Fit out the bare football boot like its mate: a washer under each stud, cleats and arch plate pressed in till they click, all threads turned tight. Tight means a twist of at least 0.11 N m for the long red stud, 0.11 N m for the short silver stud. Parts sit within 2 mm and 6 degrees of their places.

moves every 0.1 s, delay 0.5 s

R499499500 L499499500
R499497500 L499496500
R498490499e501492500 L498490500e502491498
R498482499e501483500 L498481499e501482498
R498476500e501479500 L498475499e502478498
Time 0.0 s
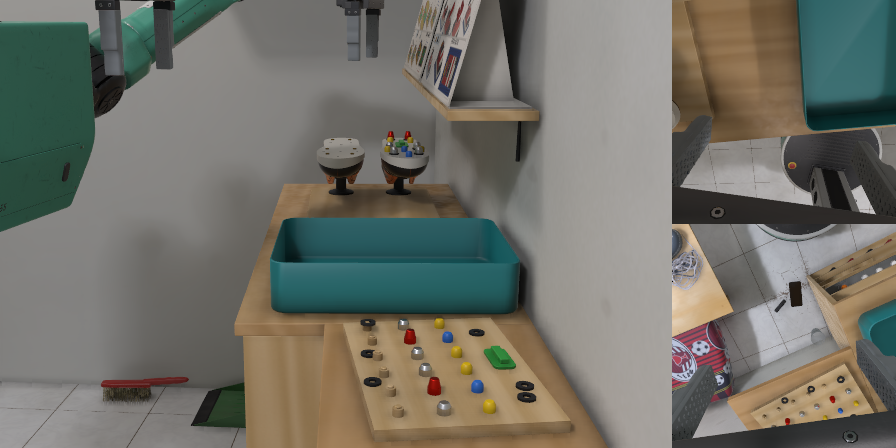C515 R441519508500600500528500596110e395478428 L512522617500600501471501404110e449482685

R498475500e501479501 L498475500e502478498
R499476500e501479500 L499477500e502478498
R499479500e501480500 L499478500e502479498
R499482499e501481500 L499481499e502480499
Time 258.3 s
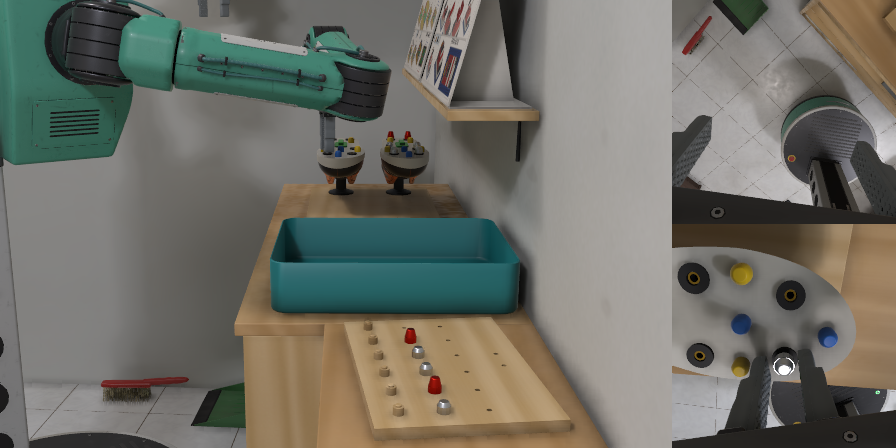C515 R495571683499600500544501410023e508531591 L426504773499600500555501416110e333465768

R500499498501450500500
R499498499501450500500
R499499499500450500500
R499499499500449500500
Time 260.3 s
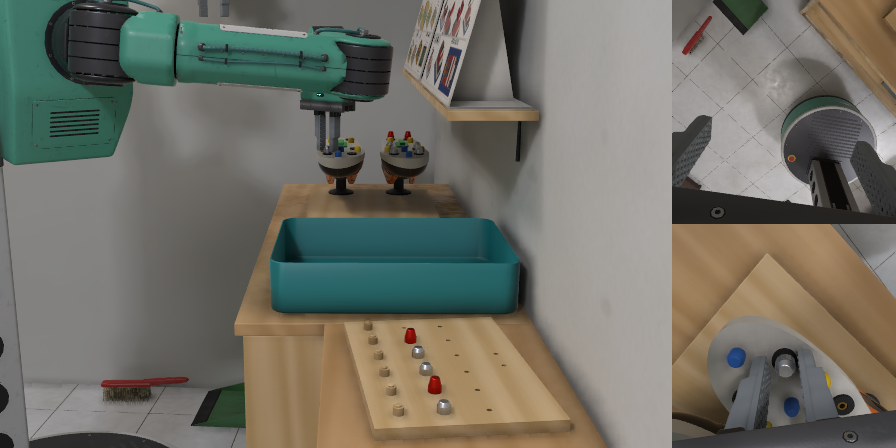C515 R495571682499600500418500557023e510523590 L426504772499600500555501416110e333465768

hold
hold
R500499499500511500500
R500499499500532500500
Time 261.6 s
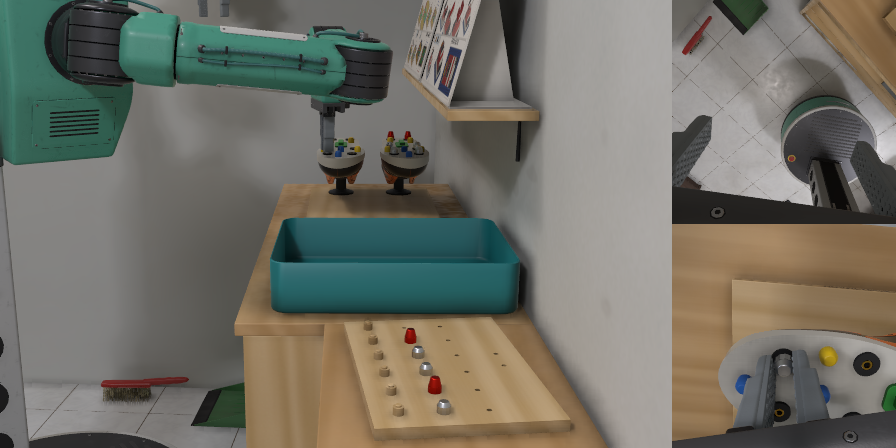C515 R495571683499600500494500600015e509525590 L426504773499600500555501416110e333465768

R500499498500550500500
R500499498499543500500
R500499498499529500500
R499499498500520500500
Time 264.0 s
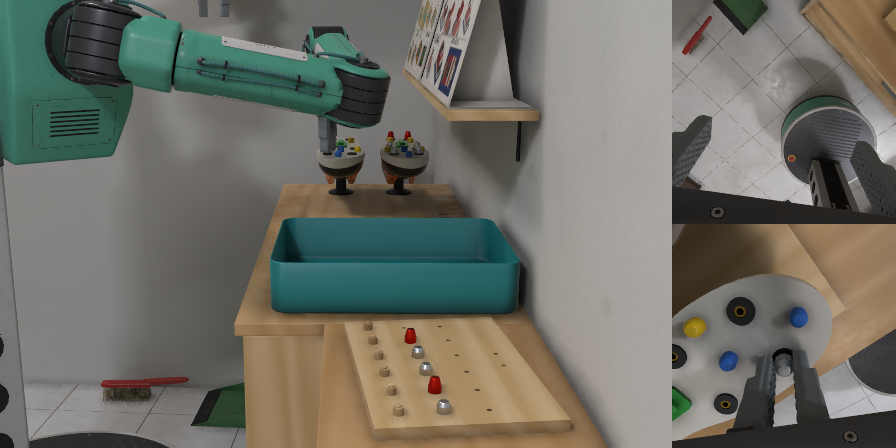C515 R495571683500600501437500422015e508535591 L426504773499600500555501416110e333465768

R499499499500500501510
R499499499500500500508
hold
hold
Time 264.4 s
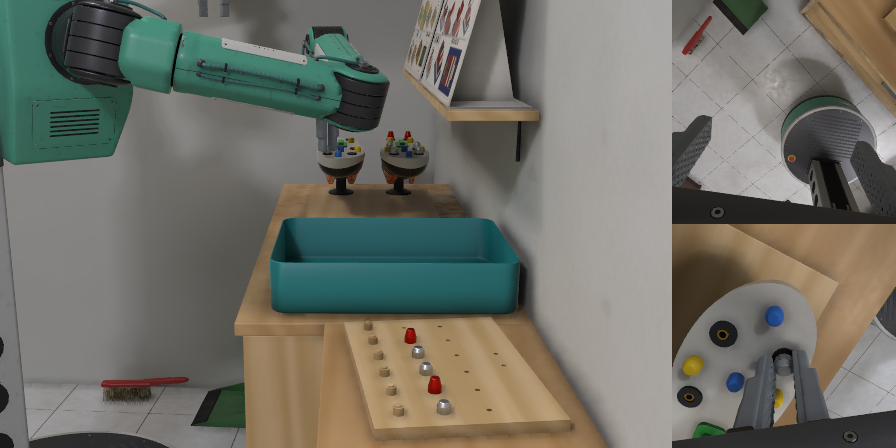C515 R495571683500600500419500441015e507535592 L426504773499600500555501416110e333465768

R500499498500488500500
R500499498501468501500
R500499499501454501500
R499499499500449500500
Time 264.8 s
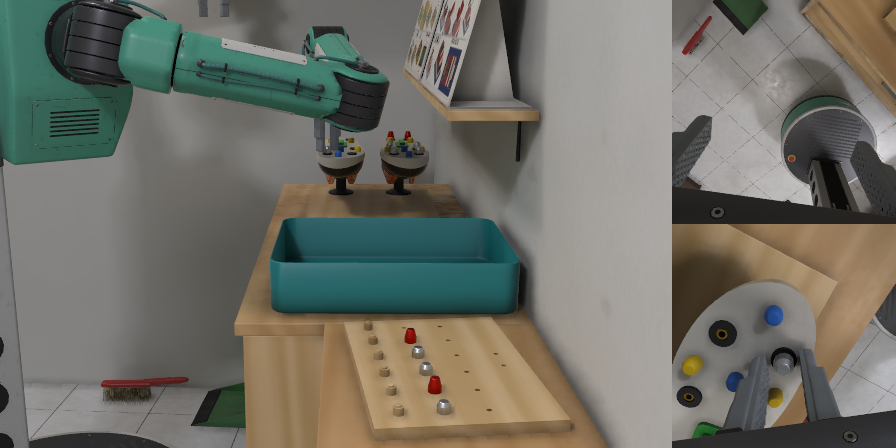C515 R495571683500600500419500441023e507535592 L426504773499600500555501416110e333465768

R499499499500449500500
R500499499501450500500
R500499498501449500500
R499500498501449500500
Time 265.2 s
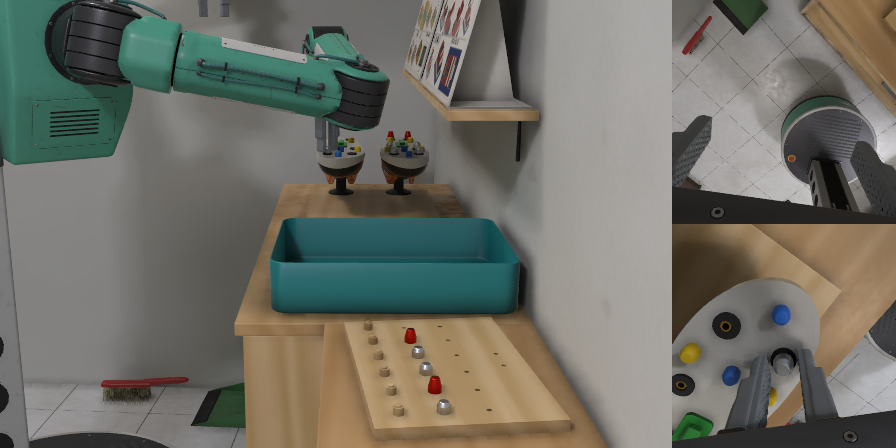C515 R495571682499600500442500419023e508534591 L426504773499600500555501416110e333465768

R500499499501450500500
R500499499500450500500
R500499499500449500500
R499499499501449500500
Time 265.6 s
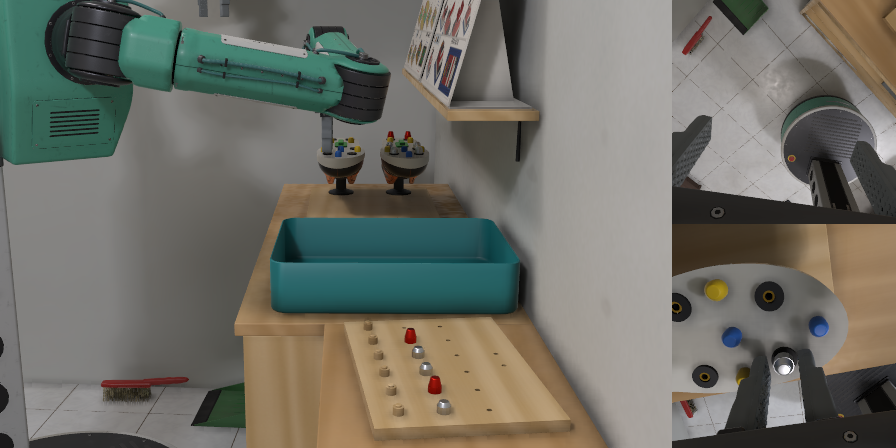C515 R495571683499600500516500401023e508531591 L426504773499600500555501416110e333465768

R500499498501450500500
R500499498501450500500
R500499499500449500500
R499499499500449500500
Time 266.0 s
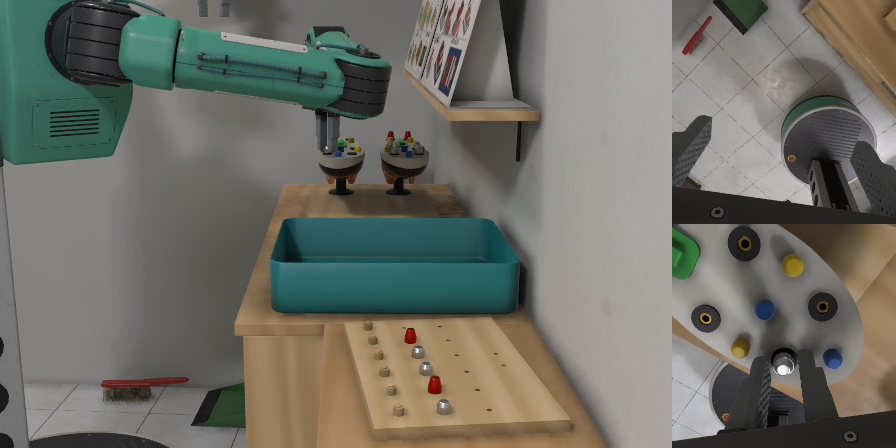C515 R495571683499600500581501441023e509529591 L426504773499600500555501416110e333465768

R499499499500450500500
R500499498501449500500
R500499498501449500500
R500499499500450500500
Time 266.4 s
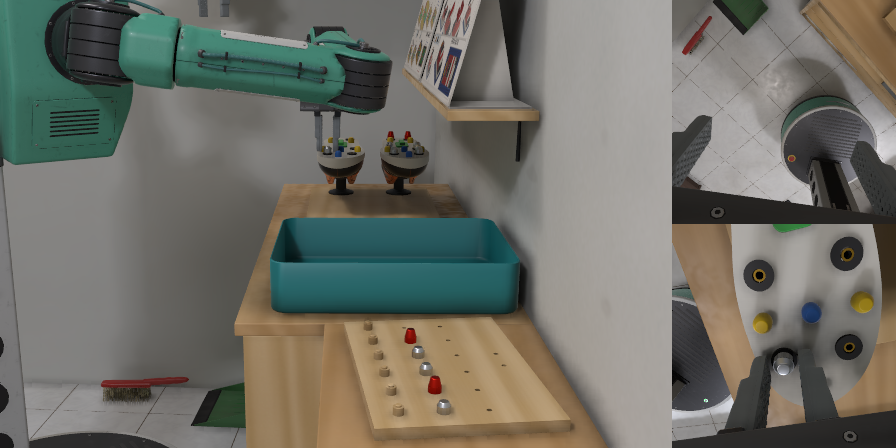C515 R495571682499600500599501515023e509527590 L426504773499600500555501416110e333465768

R499499499500450500500
R499499499500449500500
R500499499500449500500
R500499499501449500500
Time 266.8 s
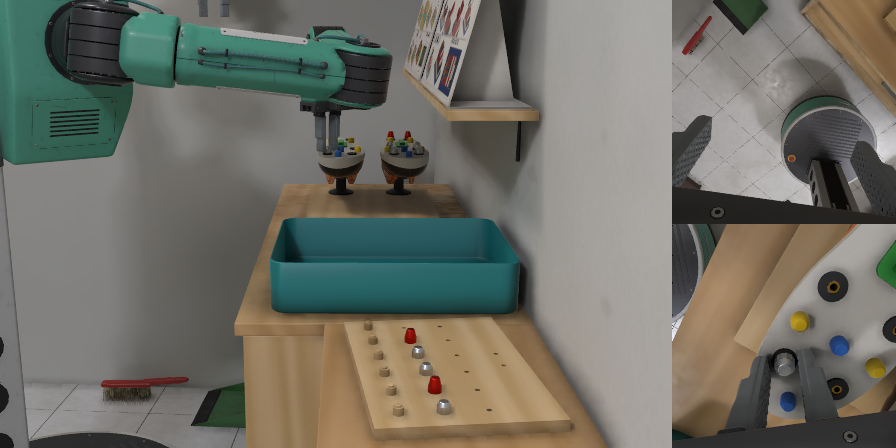C515 R495571682499600500559501580023e509526590 L426504773499600500555501416110e333465768

R499500498501450500500
R499500498500450500500
R500499499500461500500
R500499499500481500500
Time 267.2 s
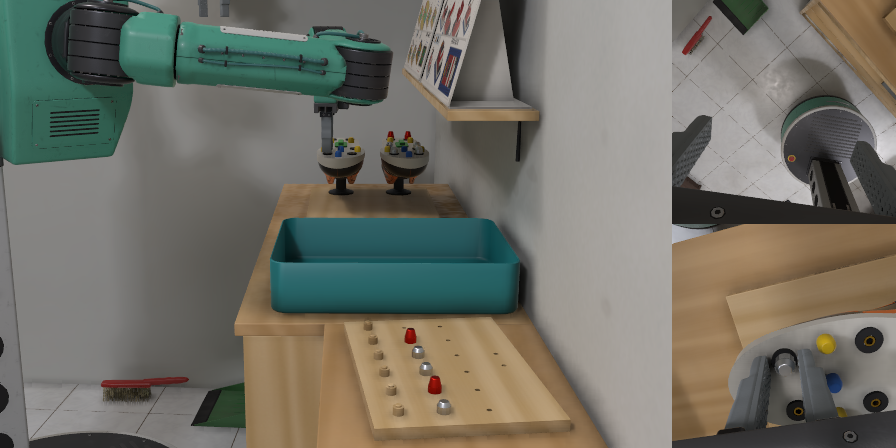C515 R495571682499600499496501600023e509525590 L426504773499600500555501416110e333465768

hold
hold
R499499499500501500477
hold
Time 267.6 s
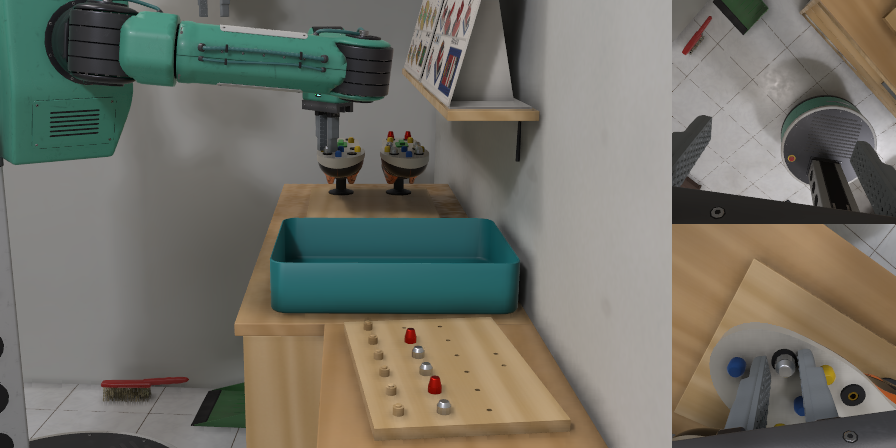C515 R495572682500600500422500563023e510523590 L426504772499600500555501416110e333465768

R500499499500500500500
hold
R500499499500504500500
R500499499500522500500
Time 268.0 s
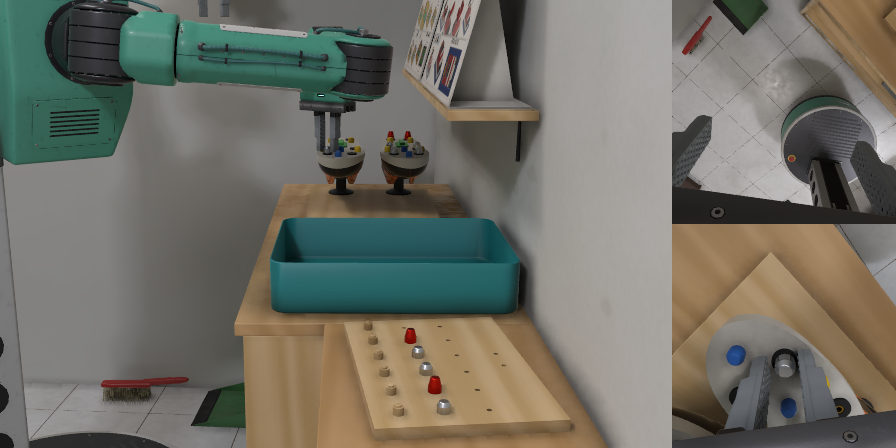C515 R495572682499600500417500555022e510523590 L426504773499600500555501416110e333465768

R500499499500541500500
R500499499500549500500
R500499499500550500500
R500499498500550500500
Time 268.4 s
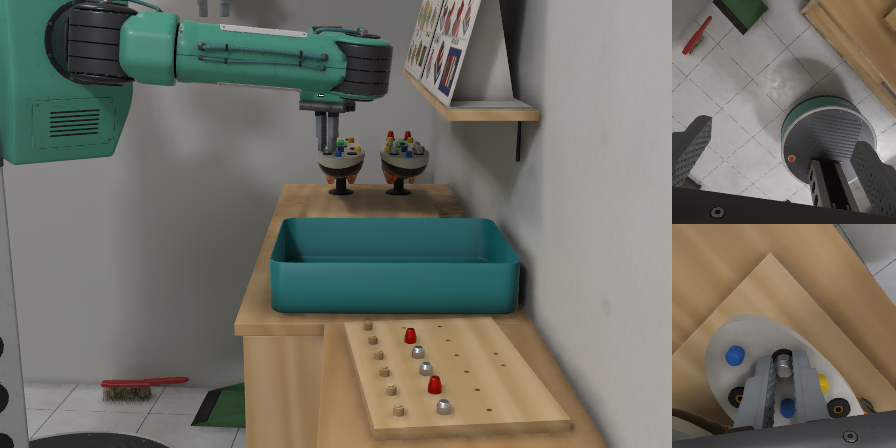C515 R495572682499600499418500557015e509523590 L426504773499600500555501416110e333465768

R500499498500551500500
R500499498500551500500
R500499498500551500500
R500499498499551500500
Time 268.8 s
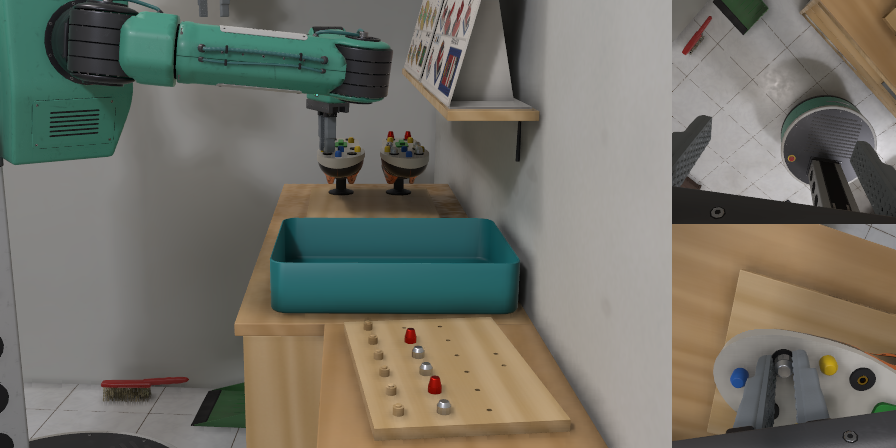C515 R495572683499600499473500596015e509525591 L426504773499600500555501416110e333465768

R500499498499551500500
R500499498500550500500
R500499498500550500500
R500499497499551500500e500500500
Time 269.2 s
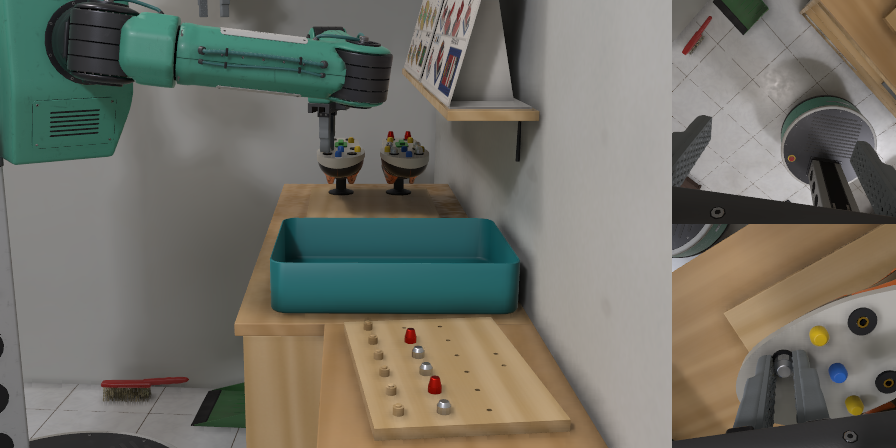C515 R495572683499600500549501587015e509526590 L426504773499600500555501416110e333465768

R500499497499548500500
R499499497499536500500
R499499497499524500500
R499499497499518500500
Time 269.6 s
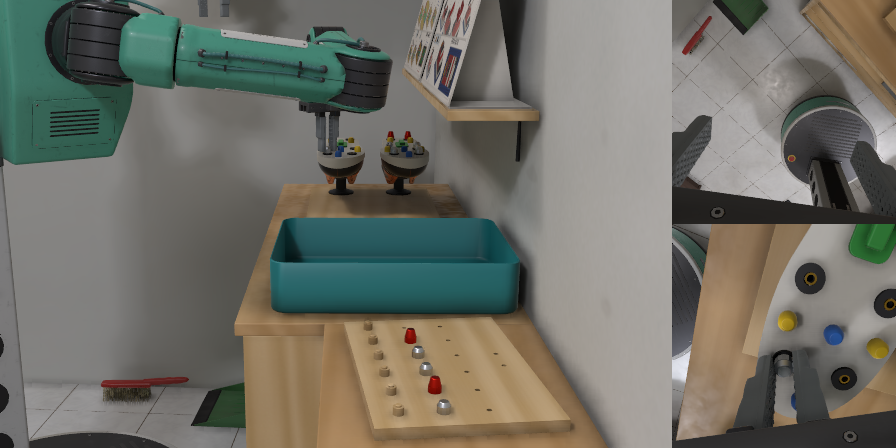C515 R495572683499600501596501528015e509528590 L426504773499600500555501416110e333465768

R499499497499516500500
R499499497499516500500
R499499497500519500500
R499499497500531500500
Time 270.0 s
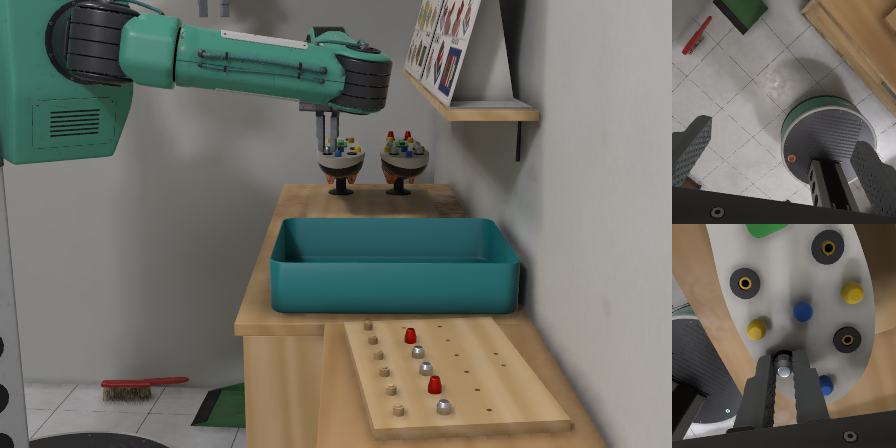C515 R495572683499600501596501472015e509528590 L426504773499600500555501416110e333465768

R499499497499544501500
R499499498499549501500
R499499498499550500500
R499499498499550500500
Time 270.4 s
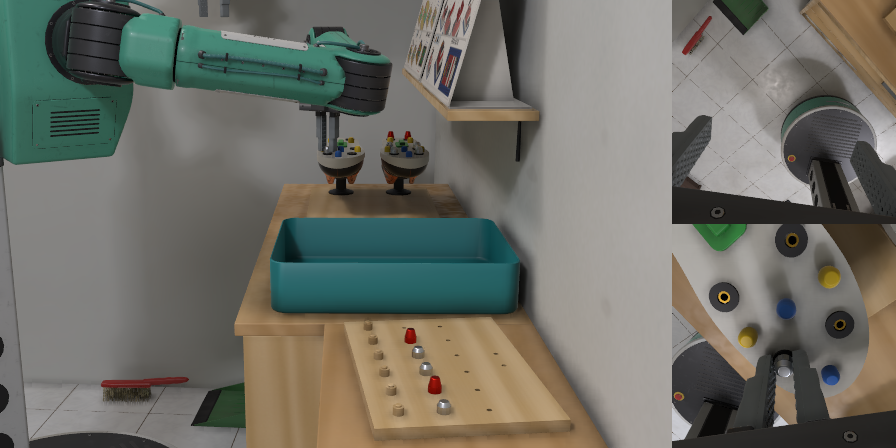C515 R495572683499600501587501450015e509529590 L426504773499600500555501416110e333465768

R499499498500548500500
R499499498500537500500
R499499498500524500500
R499499498500518500500
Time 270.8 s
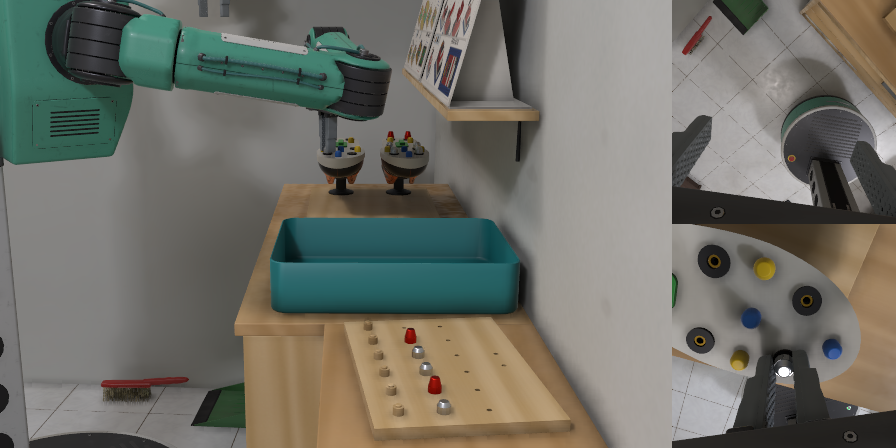C515 R495572683499600501529501404015e508531591 L426504772499600500555501416110e333465768

R499499498500516500500
R499499498500516500500
R499499499500519501500
R499499499500531501500
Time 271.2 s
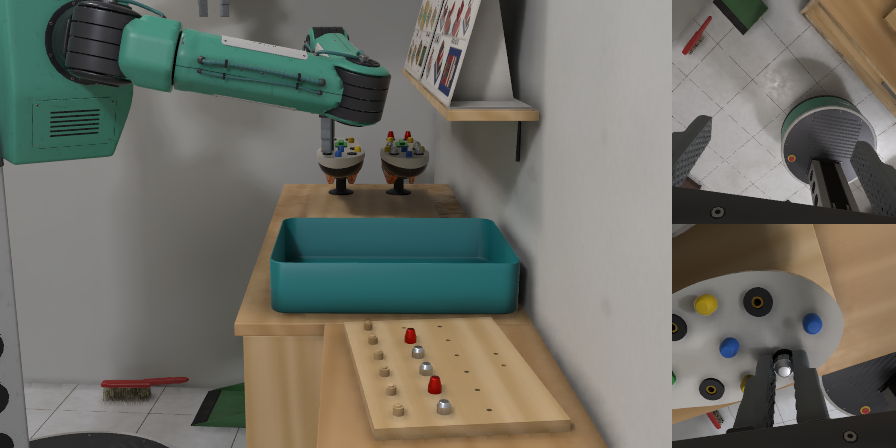C515 R495572683500600501473500404015e508533591 L426504773499600500555501416110e333465768

R499499499499540500500
R499499499499527500500
R499499499500510500500
hold
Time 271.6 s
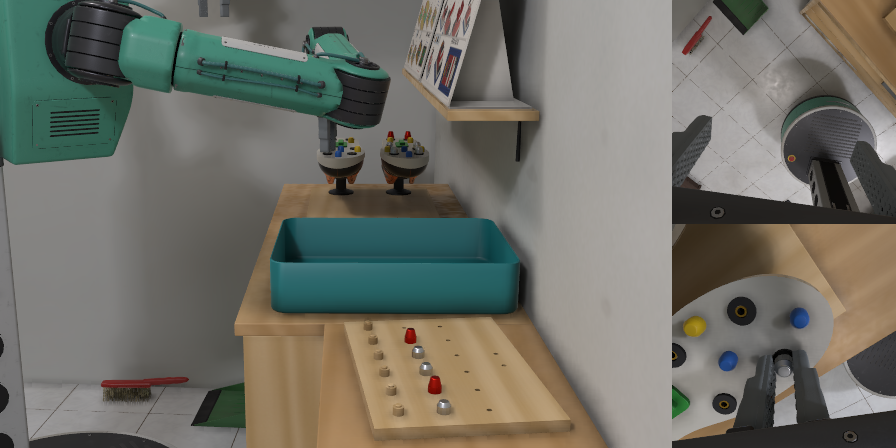C515 R495572683500600501448500415015e508534591 L426504773499600500555501416110e333465768

hold
R499499499500500500510
R499499499500500500508
hold
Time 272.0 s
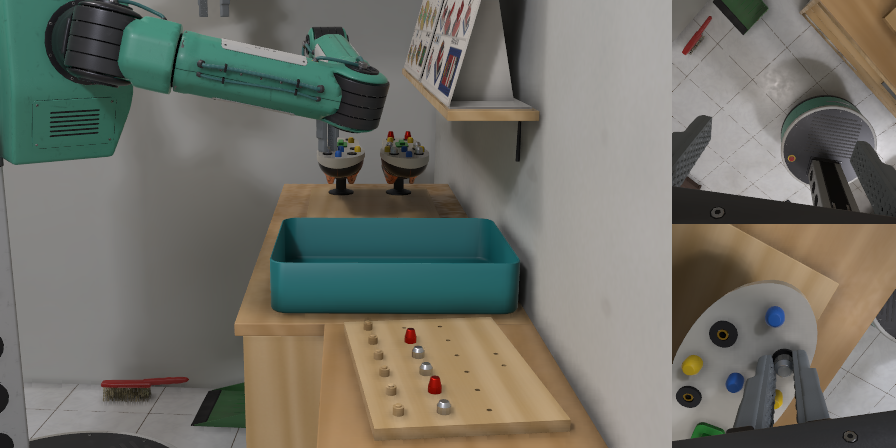C515 R495572682500600500419500441015e507536592 L426504773499600500555501416110e333465768

hold
R500499498500496500500
R500499498500478500500
R500499499501459500500
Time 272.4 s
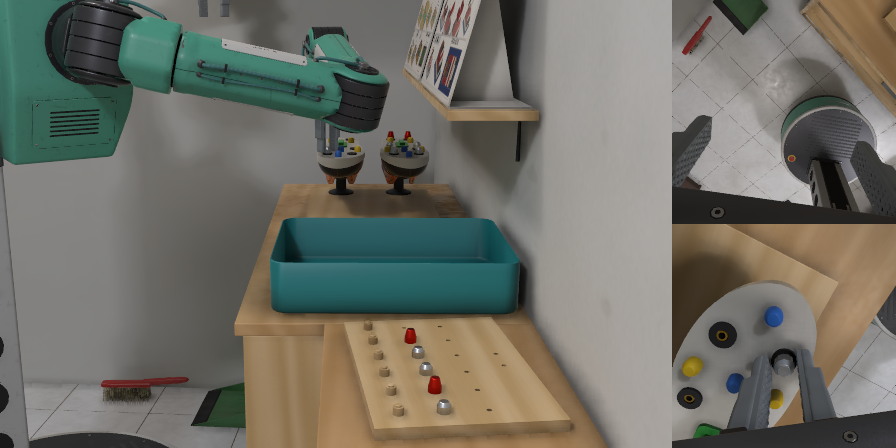C515 R495572683500600500419500442025e507536592 L426504773499600500555501416110e333465768

R499499499501451501500
R499499499500449500500
R500499499500449500500
R500499499501449500500
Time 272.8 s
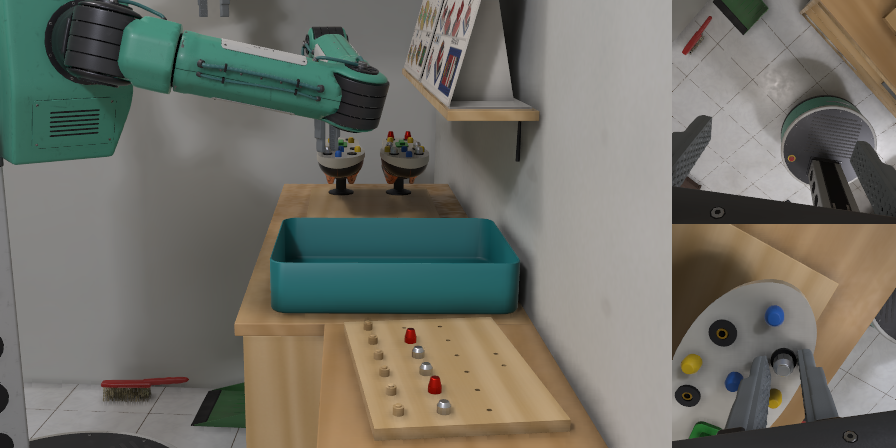C515 R495572682500600500428500430023e507535592 L426504773499600500555501416110e333465768

R500499498501449500500
R499499498500449500500
R499499499500449500500
R500499499501449500500
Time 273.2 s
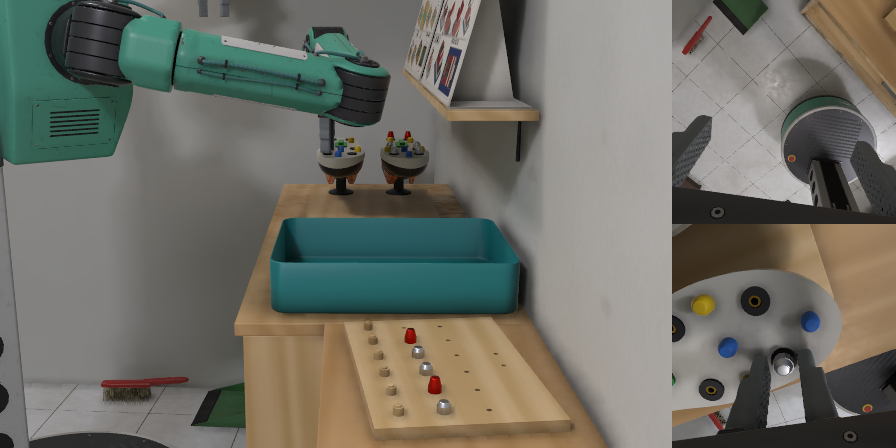C515 R495572683499600500497500400023e508532591 L426504773499600500555501416110e333465768

R500499499501449500500
R500499498500449500500
R500499499500449500500
R499499499501449500500
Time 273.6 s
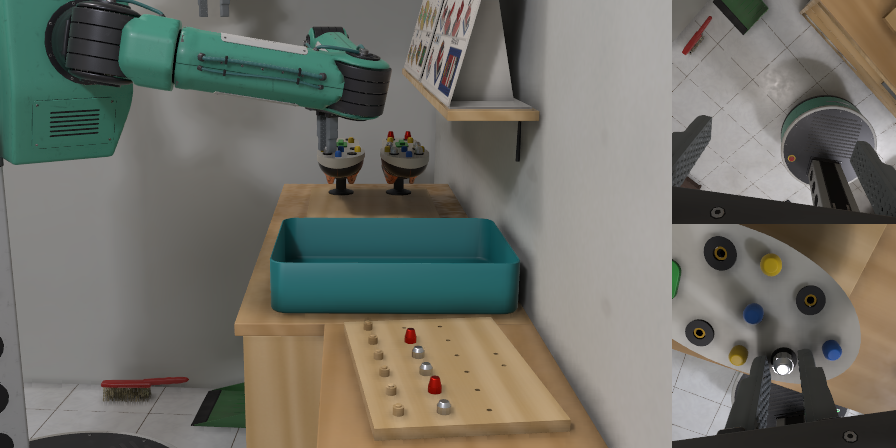C515 R495572683499600500569501427023e509530591 L426504773499600500555501416110e333465768

R499499499501449500500
R500499498500449500500
R500499498500449500500
R499500499500450500500
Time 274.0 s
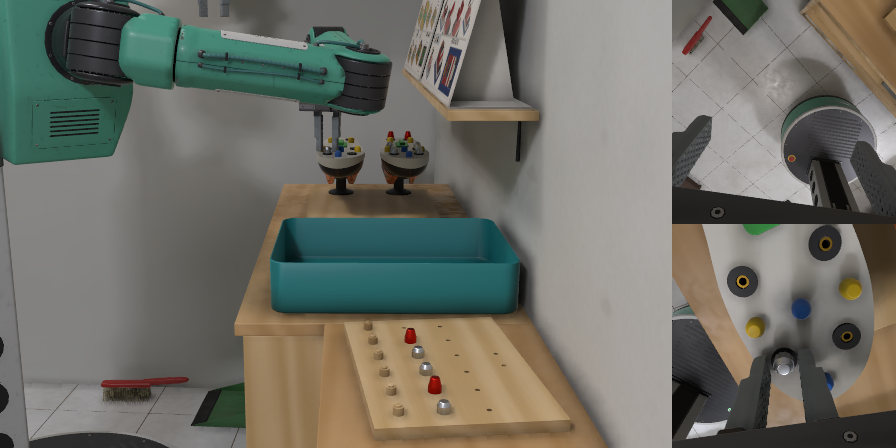C515 R495572683499600500600501497023e509528591 L426504773499600500555501416110e333465768

R499499499500450500500
R500499499500449500500
R500499499501449500500
R500499499501449501500
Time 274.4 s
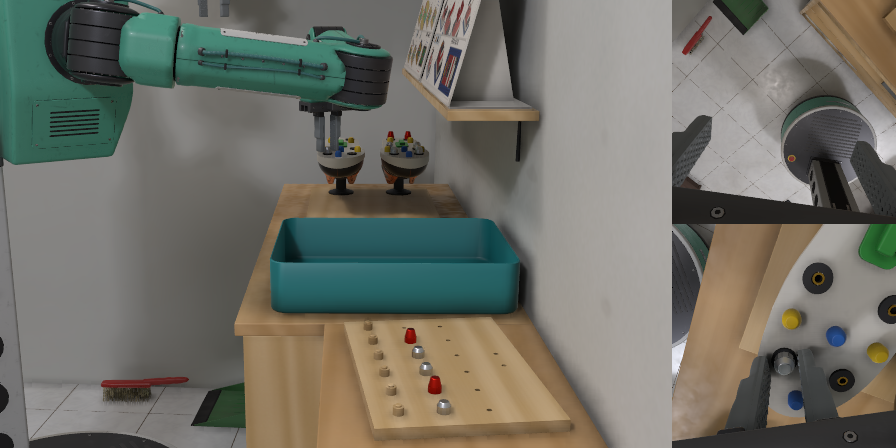C515 R495572682499600500573501568023e509526590 L426504773499600500555501416110e333465768

R500499498500449500500
R500499498500450500500
R499499499500449500500
R499500499500453500500
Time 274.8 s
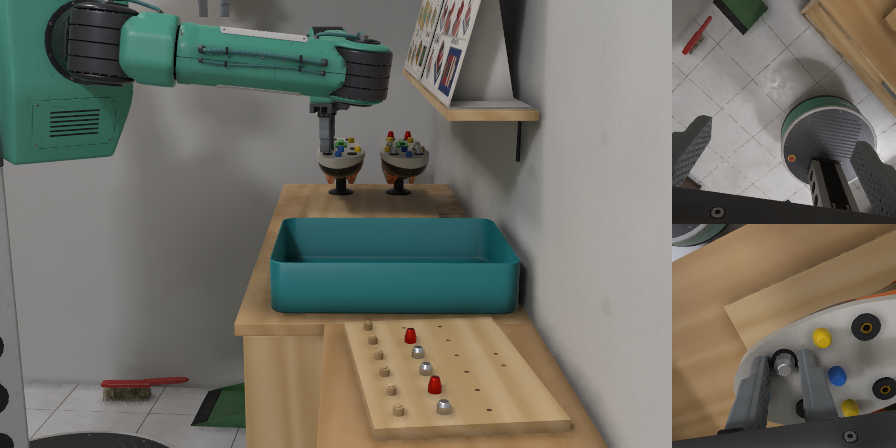C515 R495572683499600500504500600023e509525590 L426504773499600500555501416110e333465768

R499499499500471500500
R500499499500490500500
hold
hold
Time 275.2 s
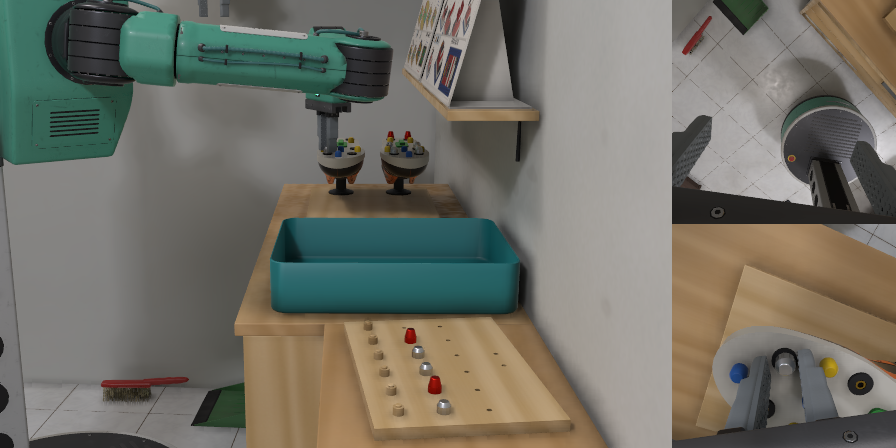C515 R495572682499600500432500574023e509523590 L426504773499600500555501416110e333465768

R499499499501501500477
hold
R500499498500500500500
hold
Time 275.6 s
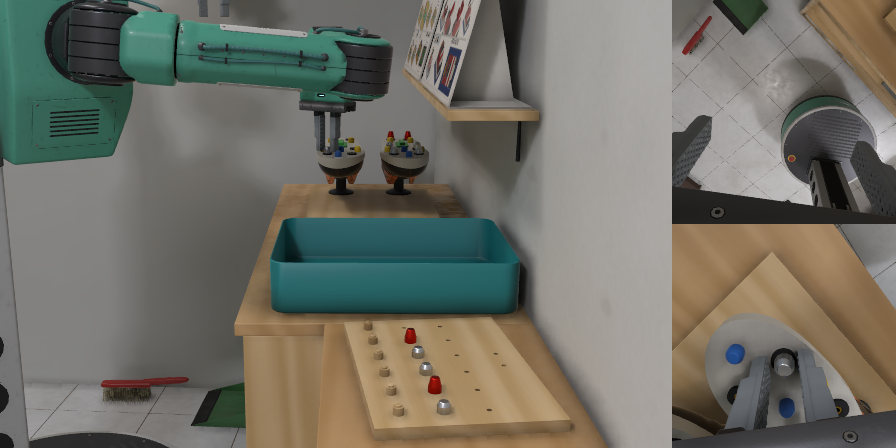C515 R495572683499600499415500553023e509523591 L426504773499600500555501416110e333465768

R500499498500504500500
R500499498500523500500
R500499498500542500500
R500499498500551500500
R500499498500553500500
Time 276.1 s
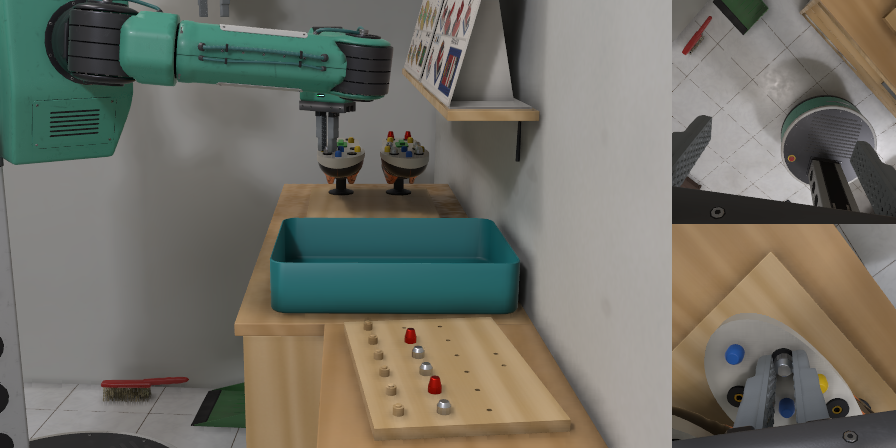C515 R495572683499600500416500554014e510523590 L426504773499600500555501416110e333465768

R500499498500553500500
R500499498499553500500
R500499498499553500500
R500499498500553500500
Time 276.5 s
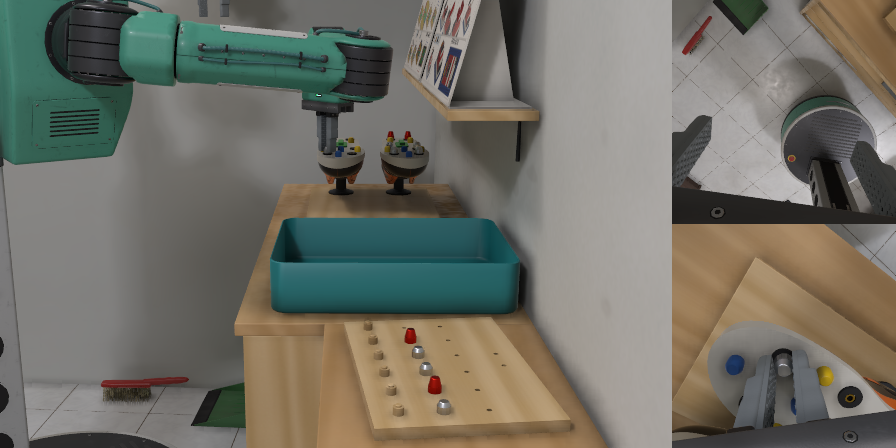C515 R495572683499600500446500584014e509524590 L426504773499600500555501416110e333465768

R500499498500553500500
R500499498499551500500e500500501
R500499498499538500500
R500499498499524500500
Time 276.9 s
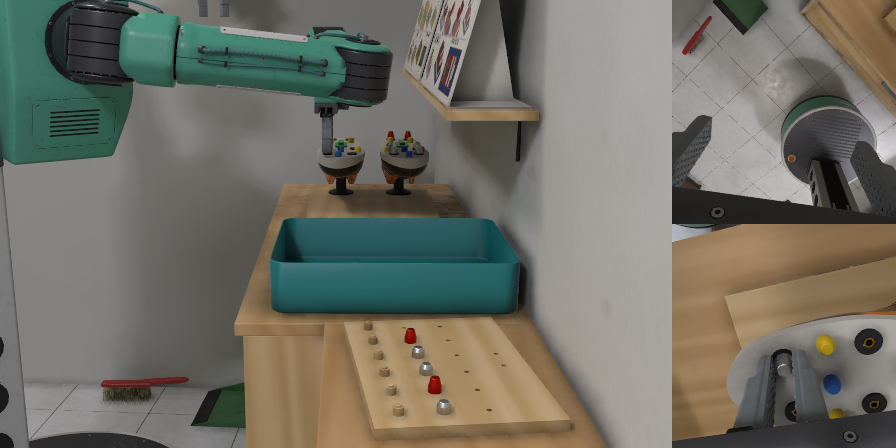C515 R495572683499600500525500597014e509526590 L426504773499600500555501416110e333465768

R500499498500519500500
R500499498500518500500
R500499498500517500500
R500499498500520500500
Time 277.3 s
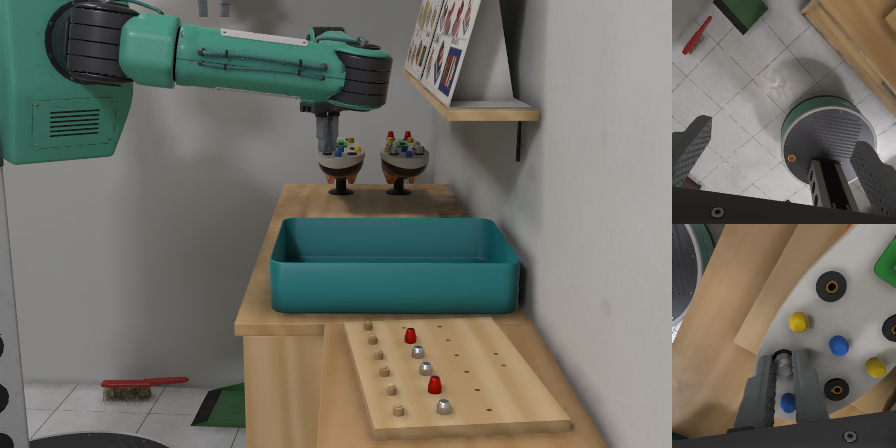C515 R495572683499600500585501553014e509527590 L426504773499600500555501416110e333465768

R499499498499532500500
R499499498499545501500
R499499498500552501500
R499499498500553500500
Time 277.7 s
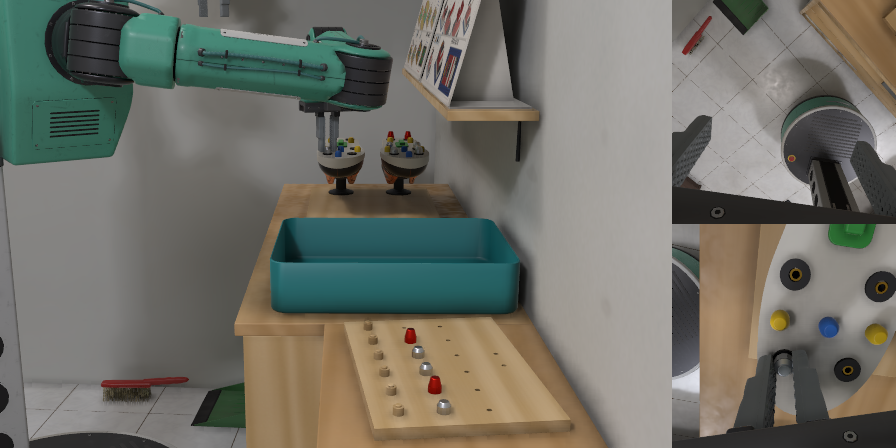C515 R495572683499600500597501525014e509527590 L426504773499600500555501416110e333465768

R499499498500553500500
R499499498500552500500
R499499498500549500500
R499499498500544501500
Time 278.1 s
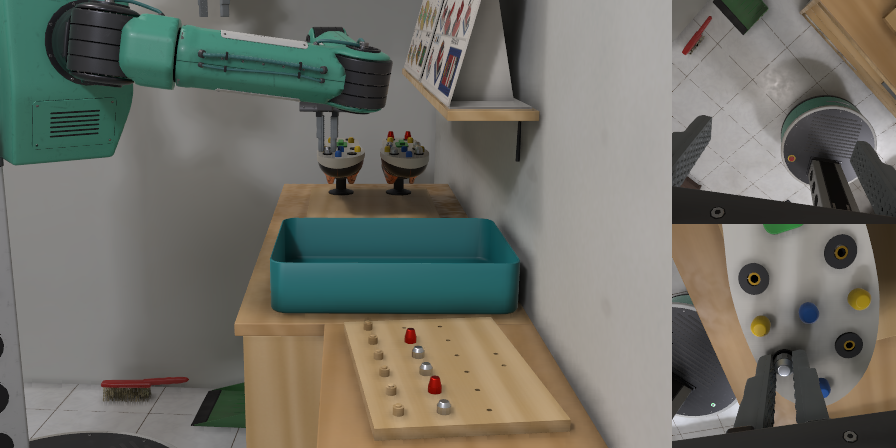C515 R495572683499600500595501470014e509529590 L426504773499600500555501416110e333465768

R499499498500533501500
R499499498500522500500
R499499498500518500500
R499499498500518500500
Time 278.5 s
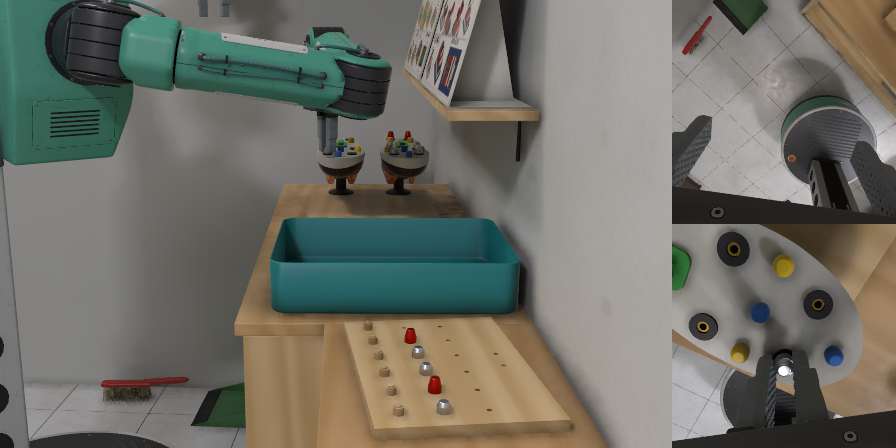C515 R495572683500600501553501415014e509530591 L426504773499600500555501416110e333465768

R499499498500518500500
R499499498500516501500
R499499498500512501500
R500499498500496500500
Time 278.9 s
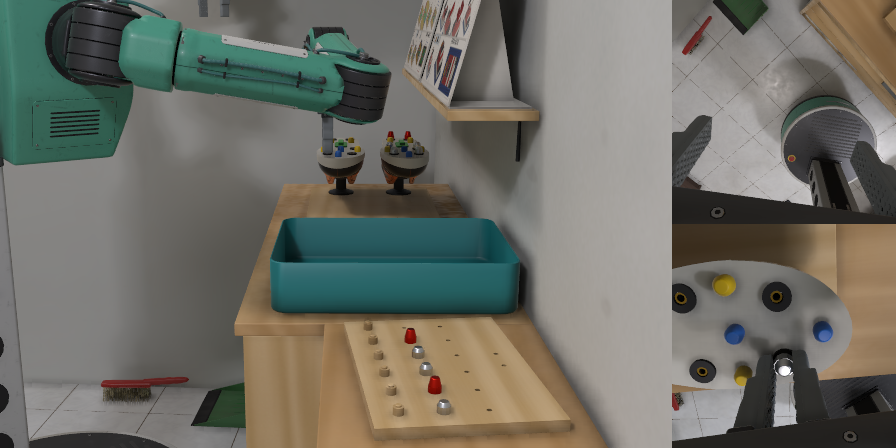C515 R495572683500600501500501400014e508532591 L426504773499600500555501416110e333465768

hold
hold
hold
hold
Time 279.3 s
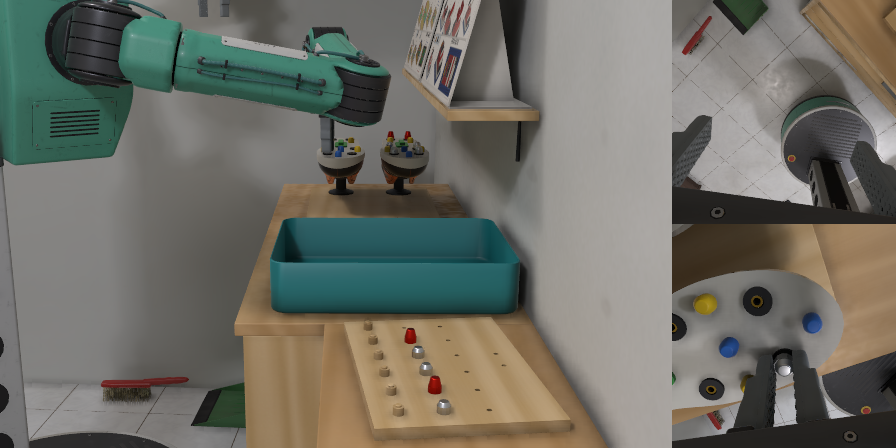C515 R495572683499600500475500403014e508533591 L426504773499600500555501416110e333465768

R500499498500507499500
R500499498500514499500
R500499498500517500500
R499499498500516500500
R499499499500510500500
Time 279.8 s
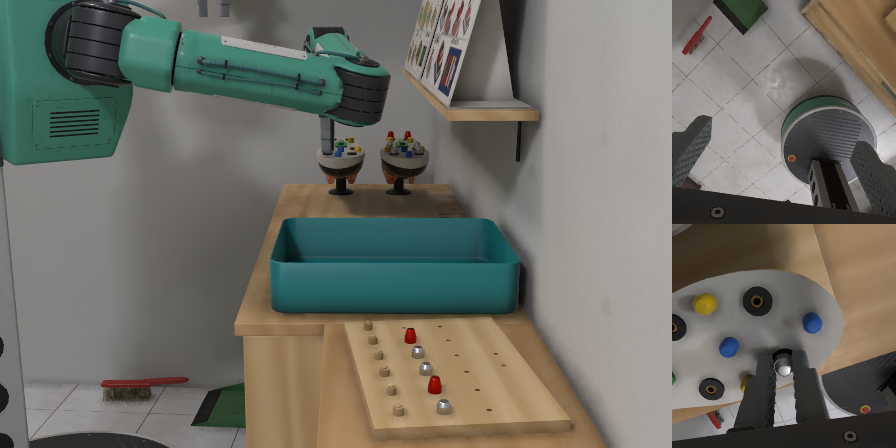C515 R495572683499600500480500402014e508533591 L426504773499600500555501416110e333465768

hold
hold
hold
hold
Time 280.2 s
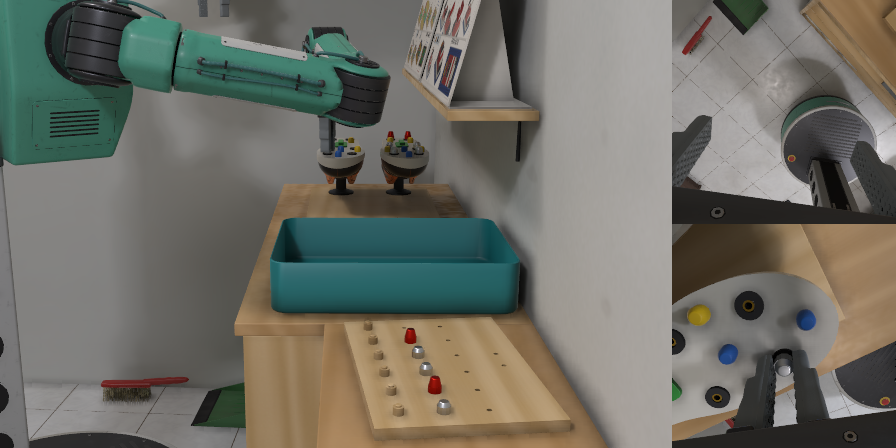C515 R495572683500600500461500408015e508534591 L426504773499600500555501416110e333465768

hold
R499499499
hold
hold
R499499499500504500500
R499499499500507500500
R499499499501506500500
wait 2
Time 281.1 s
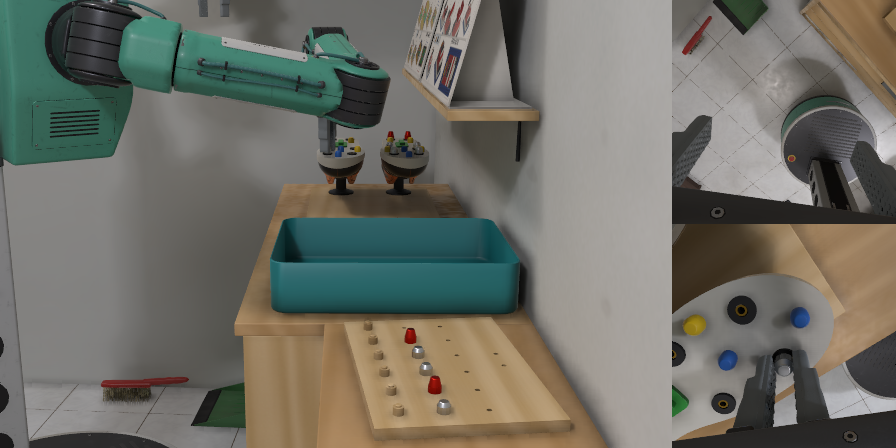C515 R495572683500600500456500410015e508534591 L426504772499600500555501416110e333465768

R499499499500500500510
R499499499500500500508
hold
hold
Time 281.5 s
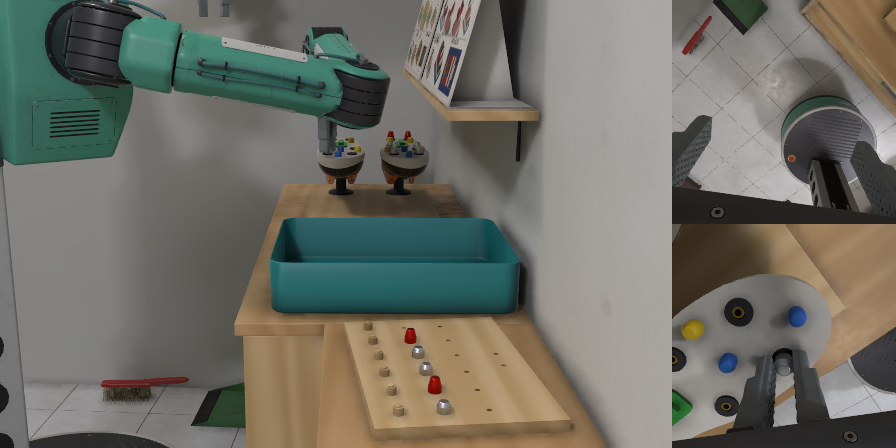C515 R495572683500600500450500413015e508534591 L426504773499600500555501416110e333465768

hold
hold
hold
R500486498e502489501
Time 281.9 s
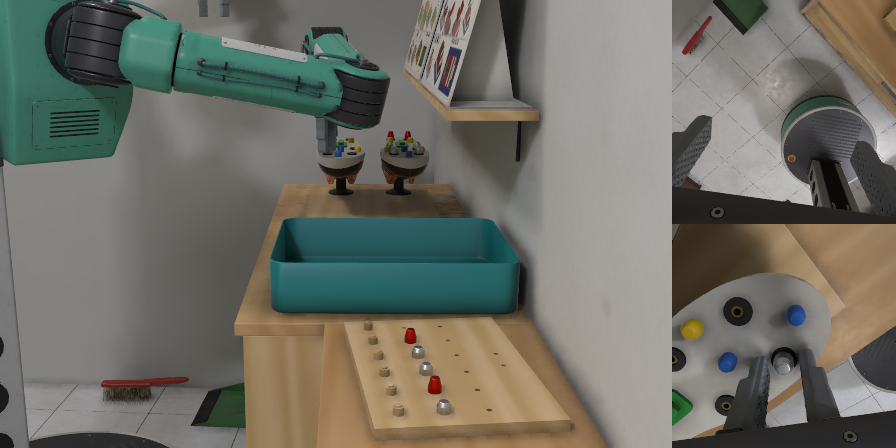C515 R495572683500600500450500414023e508534591 L426504773499600500555501416110e333465768

R500473495e505474497
R500470480500498500500e506475483
R500475462500495500500e506477465
R500486447500493500500e504481450
R501496438500492500500e500491441
R501503436500492501500e495501438
